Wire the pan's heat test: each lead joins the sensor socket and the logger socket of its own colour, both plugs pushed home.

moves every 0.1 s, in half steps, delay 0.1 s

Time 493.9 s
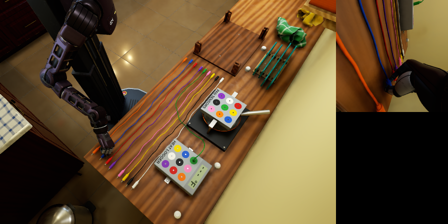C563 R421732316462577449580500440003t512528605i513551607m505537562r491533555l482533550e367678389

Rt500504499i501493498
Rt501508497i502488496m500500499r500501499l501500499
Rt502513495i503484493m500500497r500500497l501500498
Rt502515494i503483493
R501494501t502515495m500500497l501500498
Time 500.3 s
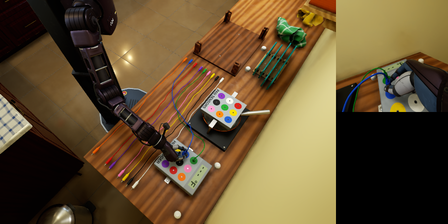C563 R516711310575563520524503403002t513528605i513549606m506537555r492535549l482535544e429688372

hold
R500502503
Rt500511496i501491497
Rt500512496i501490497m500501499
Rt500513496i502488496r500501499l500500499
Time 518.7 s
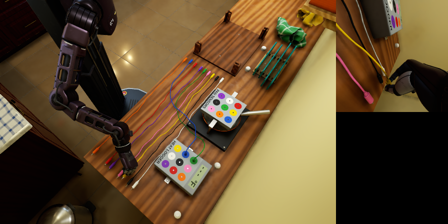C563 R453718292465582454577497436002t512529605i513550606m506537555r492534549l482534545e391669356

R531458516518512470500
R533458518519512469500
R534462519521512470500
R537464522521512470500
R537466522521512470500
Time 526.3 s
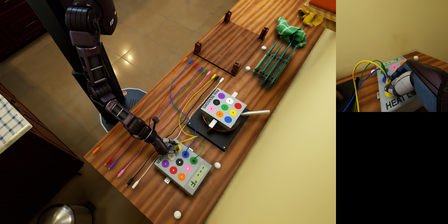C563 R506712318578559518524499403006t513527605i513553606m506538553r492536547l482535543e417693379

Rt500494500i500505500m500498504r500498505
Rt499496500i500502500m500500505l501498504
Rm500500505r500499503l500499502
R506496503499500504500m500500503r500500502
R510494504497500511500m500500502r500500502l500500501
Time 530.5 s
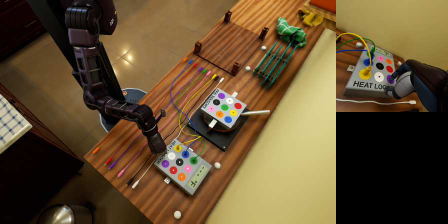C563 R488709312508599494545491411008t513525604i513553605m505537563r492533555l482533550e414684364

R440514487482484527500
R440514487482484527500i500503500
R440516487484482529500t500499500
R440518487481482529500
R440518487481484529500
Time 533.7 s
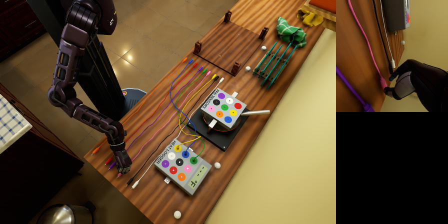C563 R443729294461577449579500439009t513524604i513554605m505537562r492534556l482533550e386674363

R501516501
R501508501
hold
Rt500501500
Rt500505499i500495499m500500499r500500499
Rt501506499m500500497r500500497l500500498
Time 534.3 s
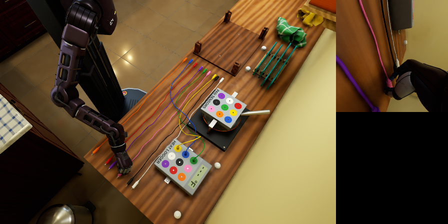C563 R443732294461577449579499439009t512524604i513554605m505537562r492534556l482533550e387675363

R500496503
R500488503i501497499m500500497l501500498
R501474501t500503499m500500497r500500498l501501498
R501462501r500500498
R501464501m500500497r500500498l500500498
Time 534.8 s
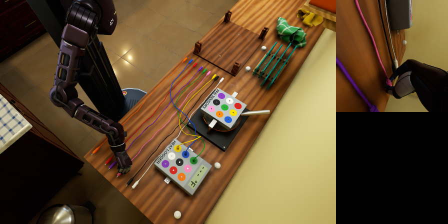C563 R443729294461577449579499439003t513528603i514551604m505537558r492534552l482534547e386673362

Rr500501498l500500498
hold
Rt500502500
Rr500501499
R509488503501502499500
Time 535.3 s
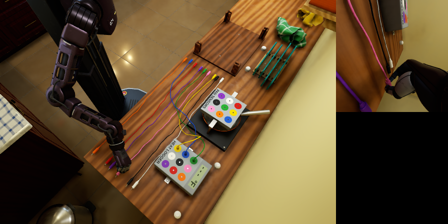C563 R443726294461577449579500439003t513528603i514551604m505537556r492535550l482534545e385672362

R521470501503502497500
R534456499507504490500t500503499
R538452501512508481500
R541452501517510474500
R547452501519512471500e518490481
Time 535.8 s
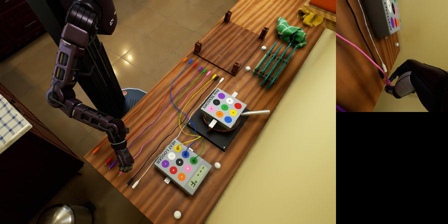C563 R450717294467584456576496436003t513528604i514551604m505537556r492535549l482534545e388670358

R550454501521512470500e521492481
R551456502519512469500i500497500e525496485
R551458502519512469500
R554462502521512470500
R557464502521514470500t501503499i500496499
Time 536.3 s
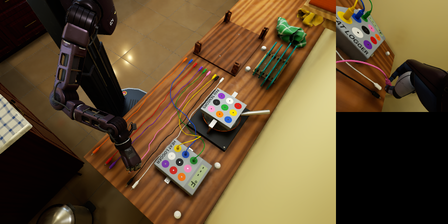C563 R464706295489596475566489426003t513529604i514551605m505537555r492535549l482534545e395669354

R557466502519514469500
R555470503519512469500
R557472505519512469500t500504500
R557474505519512469500
R558476503519512469500t500504499
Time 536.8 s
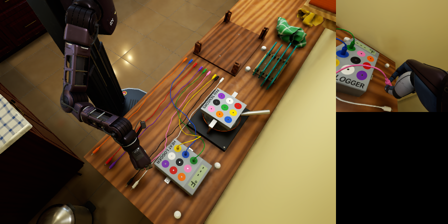C563 R480698296515599493553486417003t513528604i513550605m505537555r492535549l482534545e405672353

R561478503519512469500t501505499i501495499
R561480503521512470500
R561482503519512469500
R562488502519512469500t500505499
R562498502519512469500
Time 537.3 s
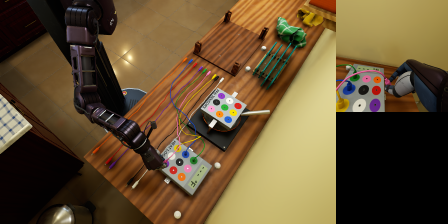C563 R497693296543590508540489409002t513529604i514550605m505537555r492535549l482534545e418674354

R561508497519514469500
R554522496519514469500i501494498
R545538494519512471500t501506498
R534546494517510474500t501508498i501492498m500500499r500500499
R527548495514510477500t501509497i501491497l500501499
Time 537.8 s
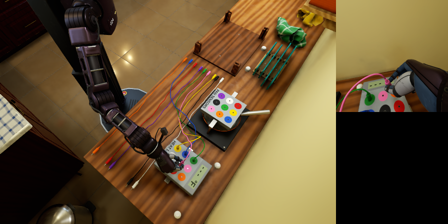C563 R512698295567573517528498404002t513529604i514550605m505537555r492535549l482534545e430677359

R524546498510508484500t501508498i500493498m500501498r500501498
R520538500504504493500t501505498i500495498m500501499r500500499
R513526501t501506498i501494498
R506512503t501505498i501495498m500500501r500500501
R499502504l500499501
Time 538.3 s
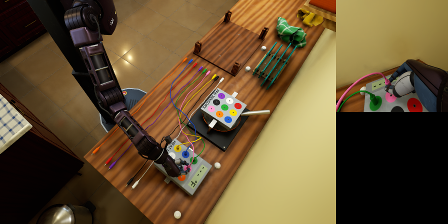C563 R518708294574565518523501403002t513529604i513550605m505538554r492535548l482535544e436677361

hold
hold
hold
hold
hold
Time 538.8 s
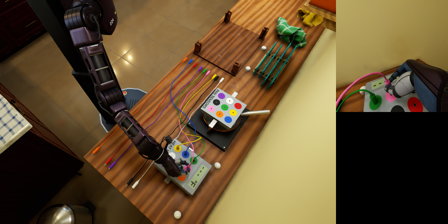C563 R517708294574565518523501403002t513529604i513550605m505538555r492536549l482534545e436678361

hold
hold
R499496501
hold
R497498503
hold
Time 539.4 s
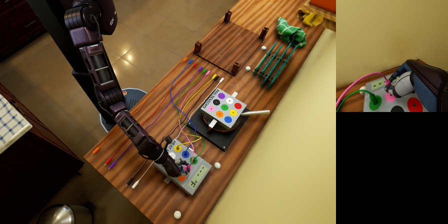C563 R517708294574565518523501403002t513529604i513550605m505538555r492536549l482534545e435678361

hold
R500502503503500491500
R499506504504500482500
R497508503504500479500
R497508503504500482500
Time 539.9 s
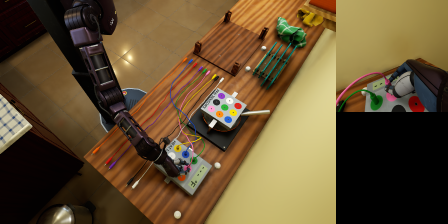C563 R517709294580557520523501403002t513529604i513550605m505538555r492536549l482534545e435679362

R500504503503500489500
hold
hold
hold
hold
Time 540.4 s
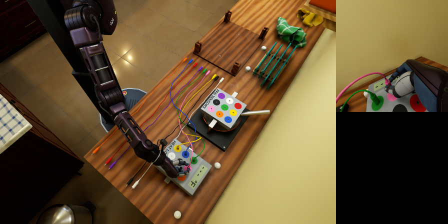C563 R517709294583552520523501403002t513529604i513550605m505538555r492536549l482534545e435679362

R494472503499498501500
R489448503497496506500
R476436505490494516500t502507499m500500501
R462434505483492523500t502508498i501493498
R445442505481490529500t502509498i501492498m500500499r499500499l500501499
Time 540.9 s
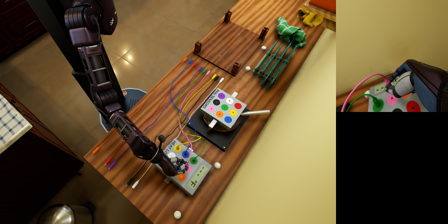C563 R512698295576562520527497404002t513529604i513550605m506538555r492536549l482534545e428678359

R434452505479488530500t501510496i501490497
R429464507481486531500t501512496i502489496m500500498r500500498
R425472506481486531500t501513496i502488496l500500499
R422480506481486531500
R421488507481486531500
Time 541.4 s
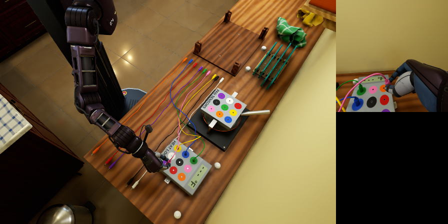C563 R492690295553584513540489409001t513530604i513549605m506538553r492536547l481535543e410674354

R421492507481486531500
R421496507479488533500
R421500507478488532500
R421504507481486531500
R421510507481486531500
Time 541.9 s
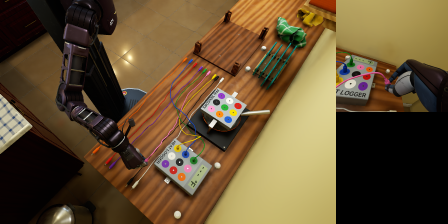C563 R470689296526596501554486417001t513530604i513550605m506538553r492536547l481535543e394669355

R421516507479488533500
R427524507479488533500t501510496i502490496m500500499
R432532507481488531500t501506498i501494498
R441548507481488531500t501504498i501495498m500500501r500500501
R455562506479488533500l501500501
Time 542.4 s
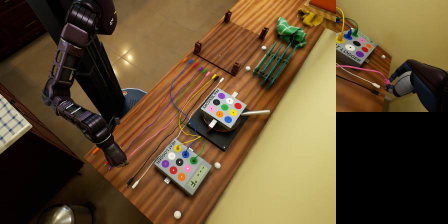C563 R450697297498599484566489426002t513529604i513550605m506538553r492536547l481535543e381668360

R476572508479488533500m500500502
R492580506481488531500t500506499r500500501e503512506
R501580504481488529500e514516503
R504580504481488529500
R506574506483490526500t501507498i501494498
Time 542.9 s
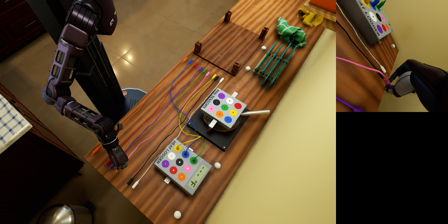C563 R446718297474590465576497435002t513529605i513550605m506537554r492536549l482535544e382672363

R504566504488492519500t501508497i501492498
R503554503493496510500t501507497i501493498m500500499r500500499
R501542504t500505498i500495498m499500500
R501522504r499500500
Rm500500501l500500501
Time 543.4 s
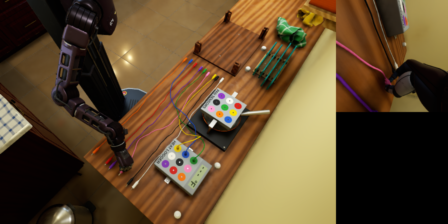C563 R446731297467585458579500438002t513530604i513550605m505537554r492536548l482535544e387677366

R501500501i501495499r500500501
hold
hold
R501498501499500501500
R501500501t500503499i500496499
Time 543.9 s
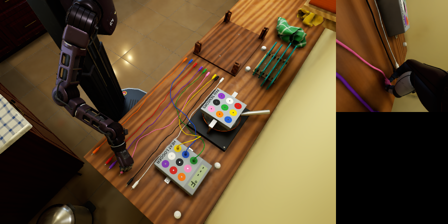C563 R446731297467585458579500438002t513530604i513550605m506537555r492536549l482535545e387677366

Rt500501500i500499500
Rt500499500i500501500
Rt500497500i500503500
Rt500495500i500505500
hold
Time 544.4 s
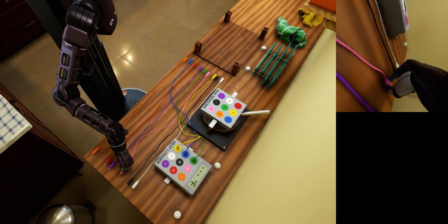C563 R446731297467584458579500438006t513527604i513553605m506538555r492536549l482535545e387678366

Rt500496500m500500502r500499502l500500501
Rt500497500r500499504l500500502
Ri499501500m500498504r500500503l500498504
Rm500499504r500500503
Rm500500502
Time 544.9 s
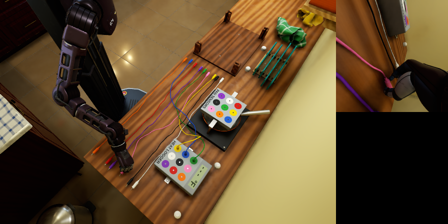C563 R446731297467584458579500438011t512522604i513557606m506536559r492535553l482533549e387678366

Rm500500502l500500501
Rm500500502r500500501l501500501
hold
Rm500500502
R504498501r500499501
R504500501
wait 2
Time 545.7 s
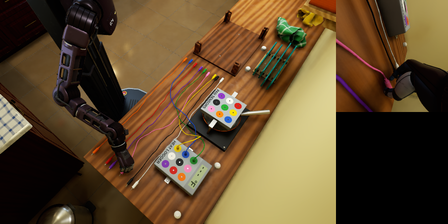C563 R446731297467584458579500438012t512522604i512557606m506536562r492534555l482533550e388678366

hold
R500478503
R499460504i500499500
R500464506496502501500t501504500i501494499
R501480504492502506500t500502501i500498500
R504492504489500509500t501504500i501495499
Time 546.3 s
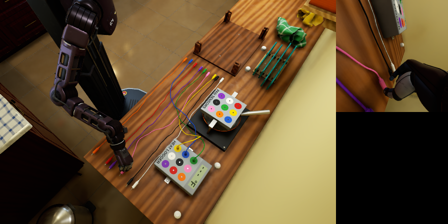C563 R446725298466583457578499438009t513524604i513554605m506536562r492534555l482533550e386676365

R506496503487500510500t500500501i500501500
R506494506489500509500
R504494507494500506500t500499500
R503496506497500503500
hold
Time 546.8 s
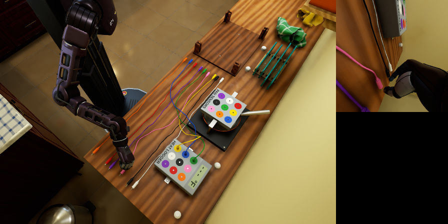C563 R447724298460577450578500438008t513525605i513554605m506536562r492534555l482533550e387678366

hold
hold
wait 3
R500516497
R497530494500498500500
R496534496
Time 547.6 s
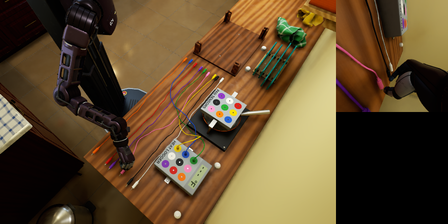C563 R447727298461577450579500438008t513525604i513554605m506536562r492534555l482533550e388679366

R497530497
R500522500
R501516501
R500510503
hold
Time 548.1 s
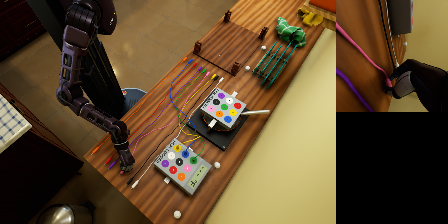C563 R446732297461577449579500438008t512525604i513554605m506536562r492534555l482533550e390681368

hold
Rt500505500i500496500
hold
hold
Rt501505500i501494500
hold
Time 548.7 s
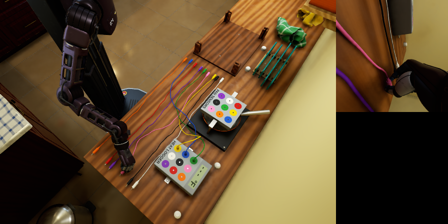C563 R446732297461577449579499438003t512529605i513553606m506536562r492534555l482533550e390681368

Rt500501499i500497499
Rt501506498i501493497m500500499
Rt501511496i502488495m500500498r500500497l500500498
R499500501t502513495i503485494m500500497
R500492503i502486495
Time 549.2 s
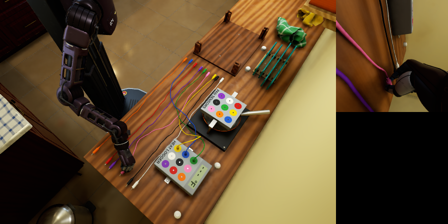C563 R446732297461577449579499438001t512530604i513551605m506536561r492534554l482533549e390681368

R500482503m500500497r500500498l501500498
R501468501t501509497i501491497m500500497r500500498
R501460501t500505499i501495499r500500498l501500498
R501472501m500500497r500500498e493484487
Rl500501499
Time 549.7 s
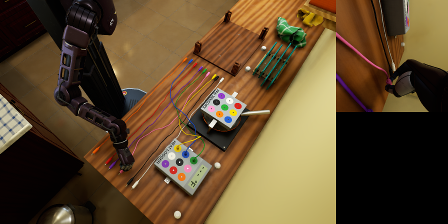C563 R446726297461577449579500438002t513530604i513551605m506536557r492534551l483533546e387678366

Rm500501499r499501499
hold
R503496503
R514480503501502499500
R527462501504504493500
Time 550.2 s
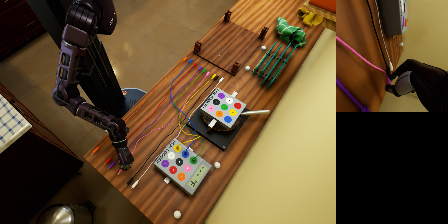C563 R447724297461577450578500438002t512530604i513551605m506537555r491534550l482534545e388677365

R537452499510506484500
R540452499514508477500
R542452499518510473500
R545454499519512471500
R548456499519512469500
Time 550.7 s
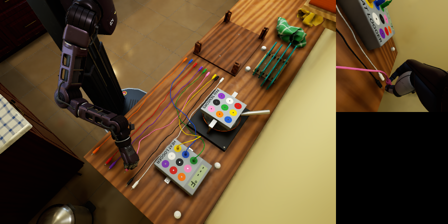C563 R458712297475590464572493431002t512530604i513551605m506537555r491534550l482534545e393676361

R548458499519512469500
R550460501519512469500
R552462500521512470500
R554466502521512470500
R554468502518512470500
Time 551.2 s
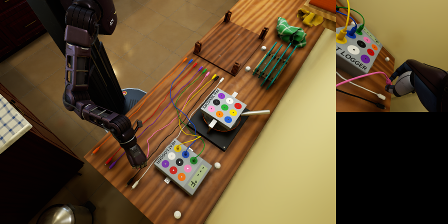C563 R472702297499599483561487422002t512530604i513551605m506537555r491534550l482534545e403676358

R555470500519512469500
R555472500519512469500
R557474502519512469500
R558476503519512469500
R558478500519512469500
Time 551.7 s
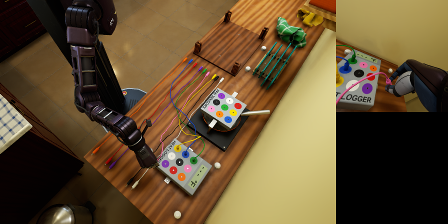C563 R488695297526596500548487413002t512530604i513551605m506537555r491534550l482534545e415678358

R558482500519512469500t502506498l500501500
R559488502519512469500
R561494500518512470500
R559504496518512470500
R558516495521512470500
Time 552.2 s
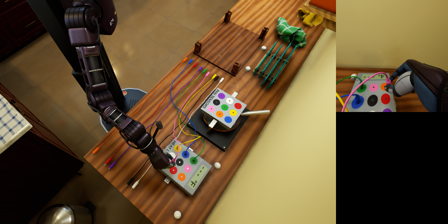C563 R505693297553584512535491407002t513530604i513551606m506537555r491535550l482535545e428679360

R545530494521512470500t501507498i501493498r500501499l500500499
R537544494518512470500t501509497i501491497m500500499
R528548494514512474500t501510497i501490497m500500498r500501498
R525546497510510481500t501511496i502489496l500500499
R520540500507506490500t501512496i502488496
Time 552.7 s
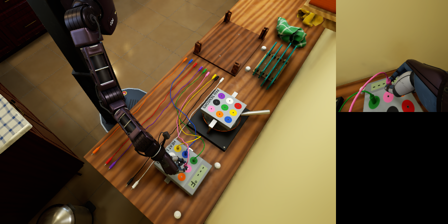C563 R515703295573567517524499403002t513530604i513551605m506537554r491536548l482535544e437680364

R516532501t500508497i501492497m500501499r500501499
R509518503t500505498i500495498
Rm500500501r500500501
Rl501500501
Rt501506499
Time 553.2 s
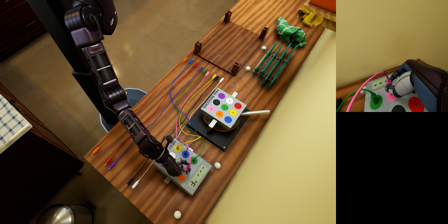C563 R518708295574565518523500403002t513530604i513551605m506538554r491536548l482535544e439679364

hold
hold
hold
hold
hold
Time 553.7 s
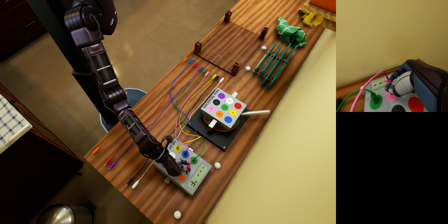C563 R518708295574565518523500403002t513530604i513551605m506537554r491536549l482535544e439679364

hold
R497498503
hold
hold
hold
R500502503503498497500
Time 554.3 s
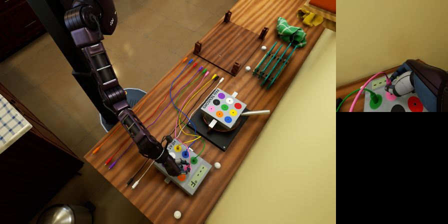C563 R517708295574565518523500403002t513530604i513551605m506537554r491536549l482535544e439679364

R501508501507498496500
R500508500
R499506501
R499506504
R499506504
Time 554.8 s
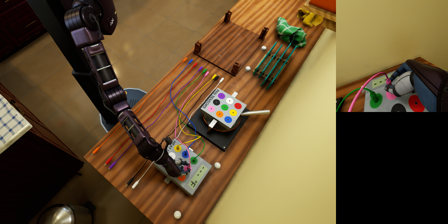C563 R518710295575563520524503403002t513530604i513551605m506537554r491536549l482535544e440679364

R500506503
R499506501
R499504501
hold
R500502503t500507498i501494499m500500501
